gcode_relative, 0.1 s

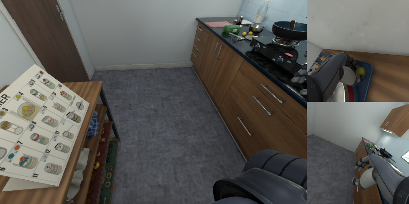R 208 -549 324, 35 -1 -94, 80 -52 30, 26, tips 15 26 124, 24 67 125, 6 67 125, -10 40 66, -21 39 59. L 461 761 22, 0 0 -100, 41 -91 0, 12, tips 15 -29 125, 15 -67 125, 6 -44 72, -10 -40 64, -21 -39 58. Head -26 44. Camera 124 -36 550, 64 -32 -70, -44 -90 0

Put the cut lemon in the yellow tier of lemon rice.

T2 G91 G1 X0.0 Y0.0 Z0.0 A0.0 B0.0 C0.0 S0.0
T2 M100 (middle) 0.0 0.0 -1.2
T2 M100 (ring) 0.0 0.0 -1.0
